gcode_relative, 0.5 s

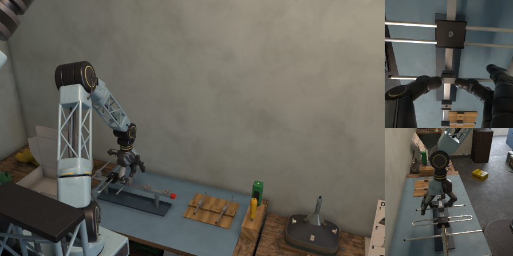R 637 214 921, 2 0 -100, 99 11 2, 26, tips 0 -27 158, 30 94 176, 0 22 160, -30 97 176. Camera -643 -759 2048, 79 39 -47, 45 -89 2

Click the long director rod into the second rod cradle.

G91 G1 X0.1 Y-1.9 Z10.4 A0.2 B-0.4 C-0.1 S27.7
M100 (thumb) 0.0 -9.9 4.2
M100 (middle) 0.0 13.6 6.0
